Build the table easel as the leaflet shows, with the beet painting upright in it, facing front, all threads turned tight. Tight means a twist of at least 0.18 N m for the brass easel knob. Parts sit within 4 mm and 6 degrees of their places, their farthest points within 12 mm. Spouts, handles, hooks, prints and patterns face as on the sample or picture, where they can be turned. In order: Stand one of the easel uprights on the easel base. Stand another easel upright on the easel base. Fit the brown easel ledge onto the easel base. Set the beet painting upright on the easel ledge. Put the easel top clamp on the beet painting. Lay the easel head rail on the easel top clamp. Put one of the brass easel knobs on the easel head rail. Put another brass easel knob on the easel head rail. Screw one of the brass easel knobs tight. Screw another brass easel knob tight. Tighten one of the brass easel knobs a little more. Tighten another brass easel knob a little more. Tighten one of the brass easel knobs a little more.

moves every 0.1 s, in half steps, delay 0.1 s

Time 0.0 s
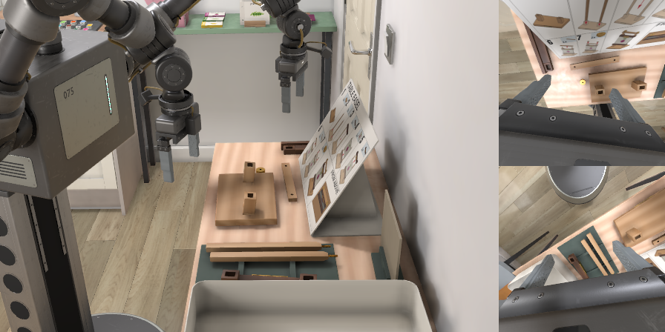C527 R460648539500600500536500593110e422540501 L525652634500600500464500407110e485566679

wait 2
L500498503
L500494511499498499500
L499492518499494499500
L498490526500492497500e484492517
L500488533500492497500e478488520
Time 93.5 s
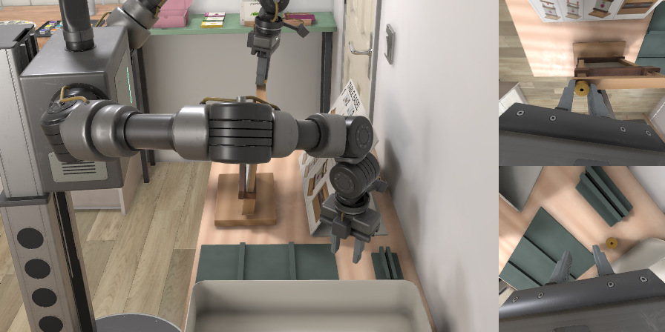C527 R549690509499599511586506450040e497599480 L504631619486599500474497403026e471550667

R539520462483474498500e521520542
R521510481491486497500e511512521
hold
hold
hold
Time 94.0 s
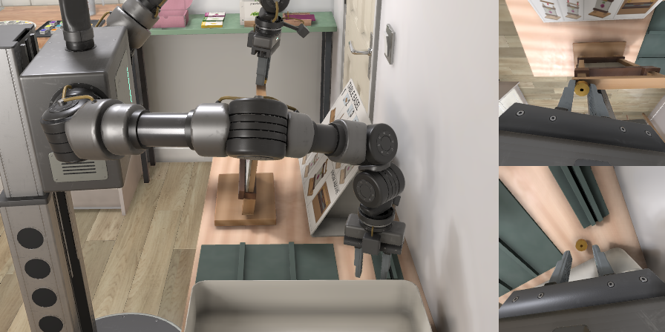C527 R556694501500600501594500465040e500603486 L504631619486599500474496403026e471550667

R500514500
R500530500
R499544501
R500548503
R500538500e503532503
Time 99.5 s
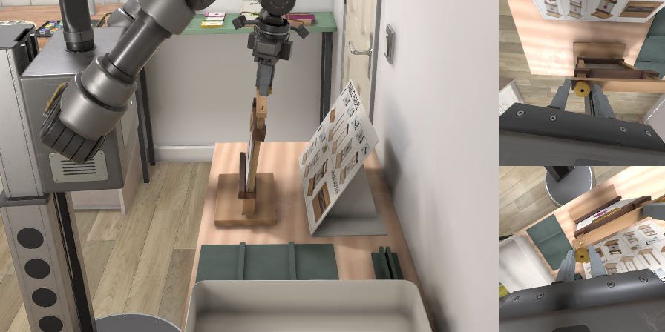C527 R505622578486599500526503597025e475545525 L504631619486599499480497402041e472551668

hold
R499502499
R497506500 L500498500500504500500
R494512500499500501500 L500498500500508500500
R493522499 L500496500500508500500
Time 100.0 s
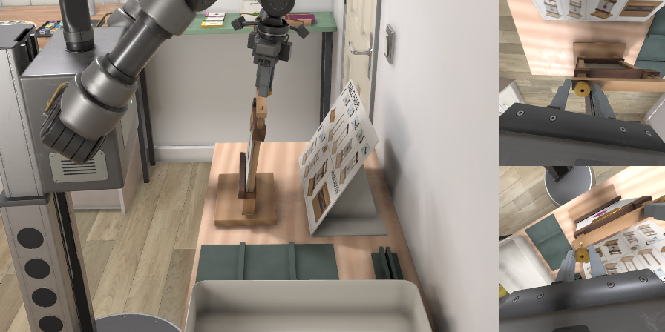C527 R505623578486599500526504597025e476546525 L504631619486599500477497403041e471551667

R492528500 L500496500499508499500
R494526500
R496522499
R496518499
R497514500 L500500500
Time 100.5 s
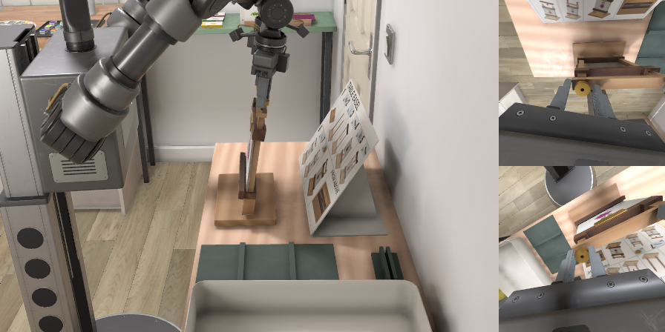C527 R503630578486599500526504597025e479549523 L504631619487599500474496404041e471551667

R499510501
R499506501
R499506499
hold
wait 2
R500504500493548502507 L501500501494546500481
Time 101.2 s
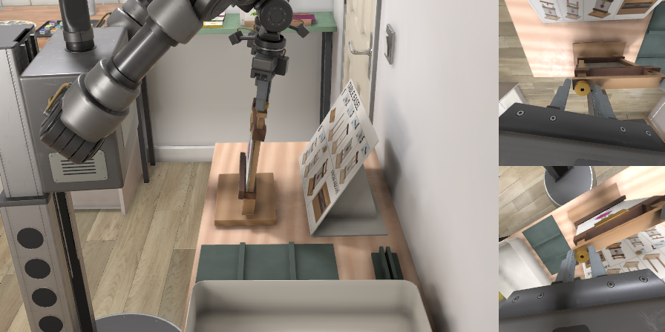C527 R503631578486599500526504597025e479549522 L504631619487599500474496404041e471551667

R501504501486594500500 L501500501487594502500e487484490
R503502503483614500500 L501500501483614500500
R503502503483616500500e509508503 L501500501484614499500
R501502501483616500500 L501500501484614499500
R501502501482616499500e500500500 L501500501484616499500e480480484
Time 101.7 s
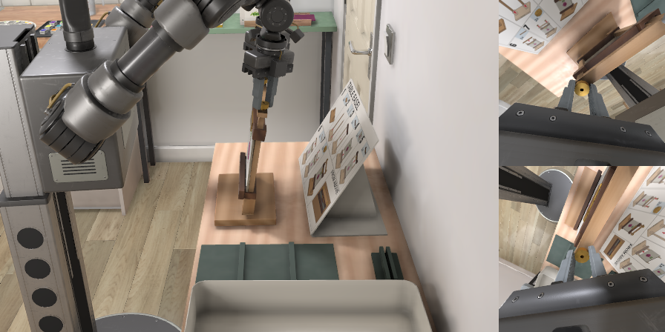C527 R504631579485599500589514543025e483552523 L505631619486599500410487458026e468547665

R503502500484614499500e496496502 L500500500484614499500
R501502499484614499500e497498500 L500500500484612499500
R501502499482616499500e500500500 L500500500484614499500e491492495
R501502499482616499500e501502501 L501500501484616499500e501500501
R503502500482616499500e500498500 L501500501484616499500
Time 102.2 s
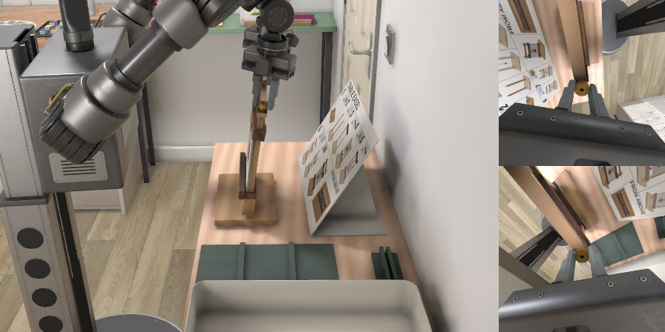C527 R504631579485599500580512442025e482552523 L504631619486599500420489558026e465544662

R501502499483614500500 L500500500484614499500e500500500
R499502499484614499500e500500500 L500500500483614498500
R501502499482614499500e497498500 L500500500484614499500e500502503
R499500499483614500500e499498501 L500500500484614499500
R499502499483614500500e499498499 L501500501484614499500e500500500
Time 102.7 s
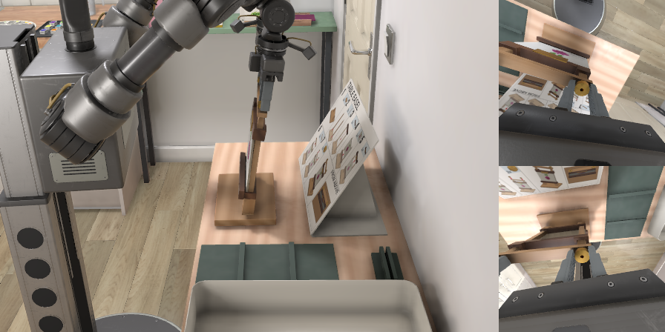C527 R504631578485599500499500400025e482552523 L504631619486599499501501600026e464544662

R499502499483614500500e501500499 L500500500484616499500e501502501
R499502499483614500500e501502499 L500500500484616499500
R500502500482616499500e503504497 L500500500484616499500e499500499
R499502499482616499500e499500499 L500500500486616498500
R500502500484614499500e500500497 L501500501484614499500e503502503
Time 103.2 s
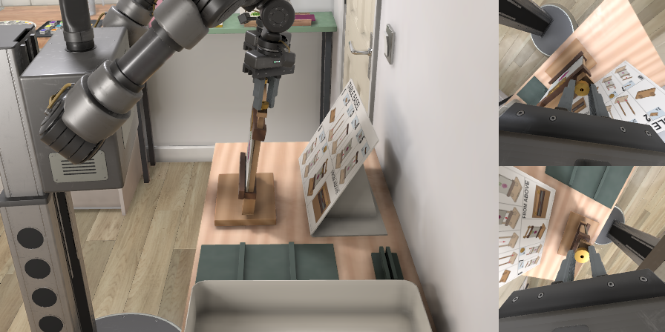C527 R504631578485599500409486462025e482552522 L504631619486599499591514538026e464543662

R500502500484616499500e500498497 L501500501483616498500
R500502500483614500500 L501500501483614498500e502500504
R497502500482614499500e500502500 L500500500484614499500e503502503
R499502501482614499500 L500500500484614499500
R500502500484608499500e504506498 L500500500484608499500
